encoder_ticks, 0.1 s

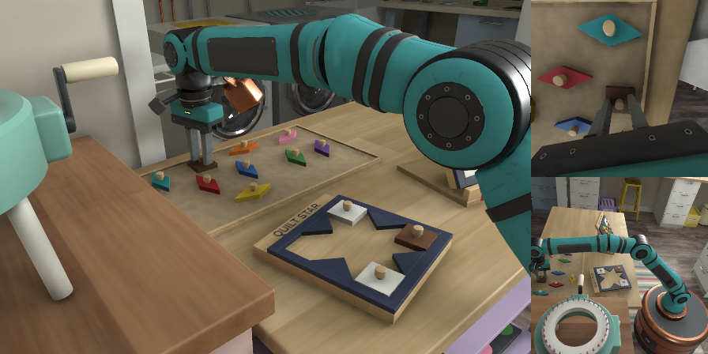R joints -13 39 57 0 84 80, 1001 221 32, 0 0 -100, 92 39 0, 29. Base. Camera 185 498 418, 78 -41 -46, -48 -88 -3
1898,2495,2695,2049,2999,2960,29,0,0,2048

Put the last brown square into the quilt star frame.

1897,2496,2693,2049,3000,2961,0,0,0,2048
